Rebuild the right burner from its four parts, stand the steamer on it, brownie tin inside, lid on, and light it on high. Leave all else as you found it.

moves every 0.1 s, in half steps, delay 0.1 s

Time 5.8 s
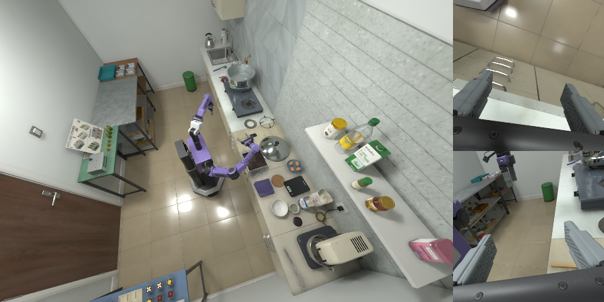C560 R529825482446519582584508553094e504811372 L441838582500600500460500592094e421781501

hold
R500496500 L500496500
R500490500e500490500 L500490500e500490500
R500478500e500478500 L500478500e500476500
R500464500e500462500 L500466500e500462500
R500454500e500454500 L500454500e500454500
R500444500e499448502 L500442500e497450501
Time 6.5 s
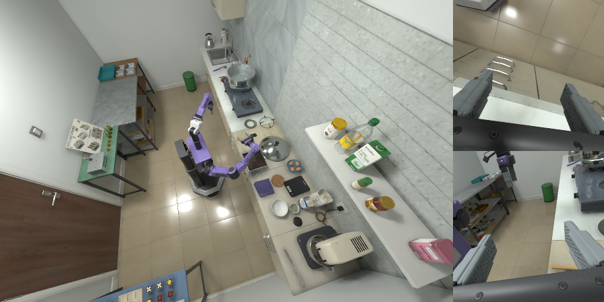C560 R529820482446519582584508553094e504805373 L441833582500600500460500592094e421775501

R500440500e497448501 L500438500e497450501
R498444499e498450499 L498444499e497452501
R498448499e500452500 L498450499e500452500
R500450500e500452500 L500452500e500452500
R500452500e500452500 L500452500e502452501
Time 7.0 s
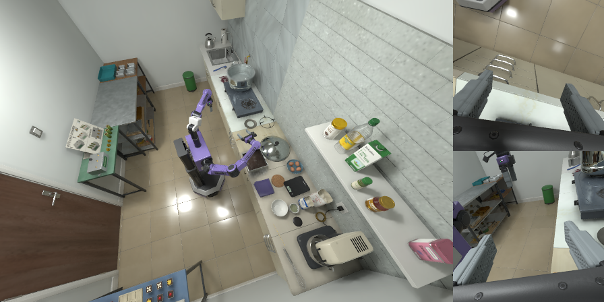C560 R529807481446519582584508553094e504794373 L441821582500600500460500592094e420764501

R500452500e500452500 L500452500e500452500
R500454500e500452500 L500454500e500452500
R500452500e500452500 L500452500e500452500
R500454500e500452500 L500452500e500452500
R500452500e500452500 L500450500e500452500
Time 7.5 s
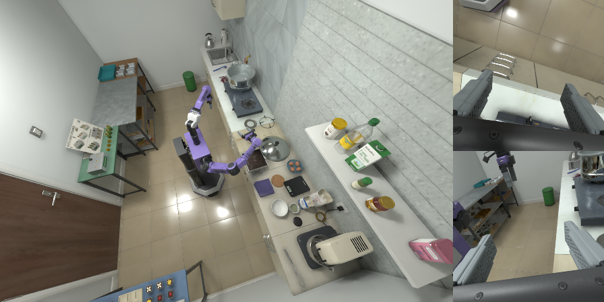C560 R529796481446519582584508553094e504783373 L441810582500600500460500592094e420753501

R500454500e500452500 L500454500e500452500
R500452500e500452500 L500454500e500452500
R498452499e500452500 L500454500e500452500
R500450500e500452500 L500450500e500452500
R500450500e500452500 L500450500e500452500
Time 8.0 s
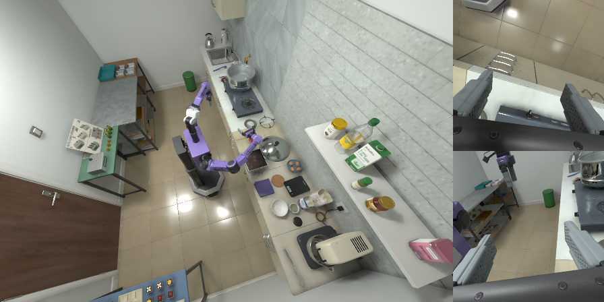C560 R529786481446519582584508553094e504772373 L441799582500600500460500592094e420742501

R500452500e500452500 L500452500e500452500
R500454500e500452500 L500454500e500452500
R500456500e501454498 L500456500e500452500
R500460500e501454498 L500460500e503452499
R498470499e501460498 L500470500e506458499
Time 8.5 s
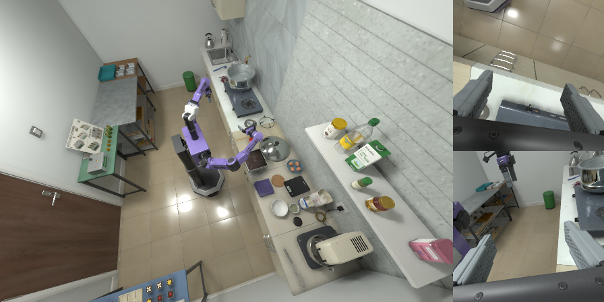C560 R529774482446519582584508553094e504761373 L441787582500600500460500592094e420731501

R500482500 L498482499e503474499
hold
hold
hold
hold
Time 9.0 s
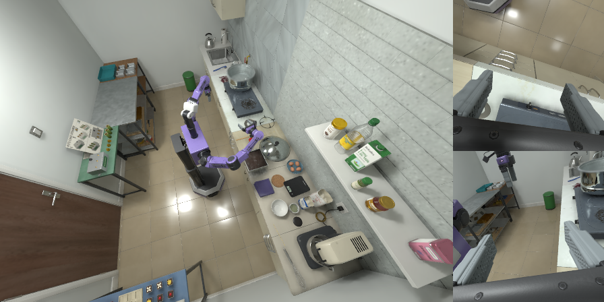C560 R529772482446519582584508553094e504758373 L441785582500600500460500592094e421728501

hold
R499500502
R500502507501502503500
R502506516501506506500e496488509
R507510526503510509500e493480517
R514516533504518512500e488470526
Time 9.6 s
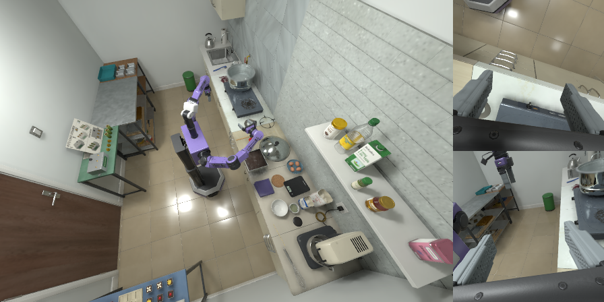C560 R530773484448516584585510551094e504757374 L441785582500600500460500592094e421728500

R527524539503526514500e486466532 L499500502
R547536538500536514500e479458539
R573546531498550513500e473452544
R602556512493562510500e465446549
R634560483489576502500e455444549
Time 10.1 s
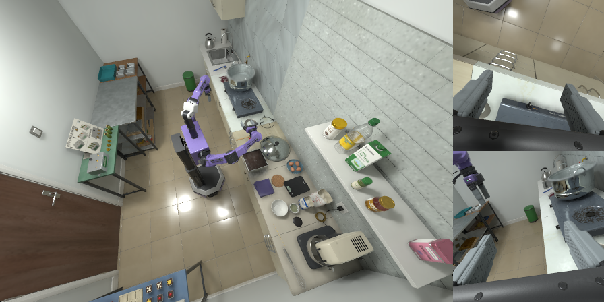C560 R542781491474512596595520523094e499747383 L441785582500600500460500592094e421728501

R661560441483588496500e447442551
R677554392476596489500e439442553
R675542340470600487500e429442556
R654528297463598490500e423444559
R617516266461594498500e418450563
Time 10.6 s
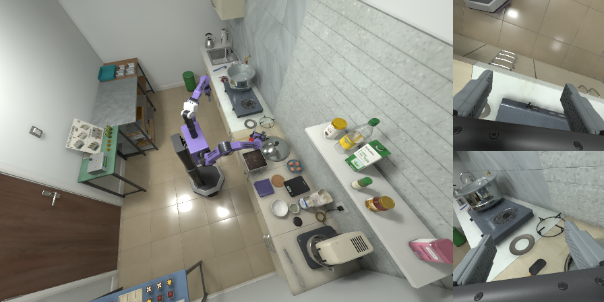C560 R579793465543529585587512452094e486735395 L441785582500600500460500592094e421728501

R573502253461586505500e416458565
R528492252467580514500e415468566
R491480264473574518500e418476566
R465472285481570521500e424484565
R451468314488564518500e434492557
